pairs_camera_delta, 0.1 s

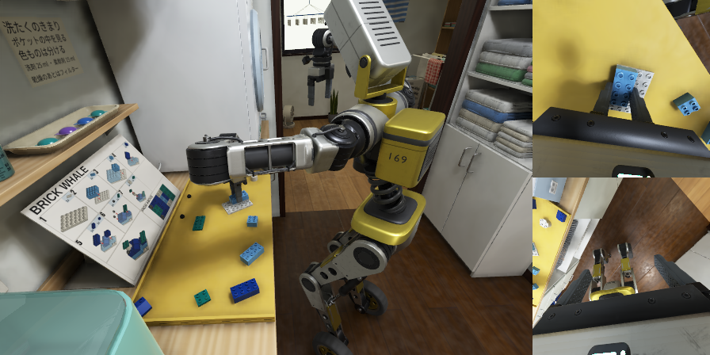R 211 -311 989, 6 84 54, 67 -43 61, 110. L -106 67 904, 6 84 54, 50 44 -75, 30. Base. Camera 571, -6 -84 -53

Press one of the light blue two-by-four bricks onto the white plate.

R: position x=-1 y=+0 z=+1 rotation rx=+0.0 ry=+0.1 rz=-0.1 | L: position x=+1 y=+15 z=+9 rotation rx=+0.0 ry=+0.1 rz=-0.2 grip=-30 | base forward=+0 left=+0 turn_left=+0.0
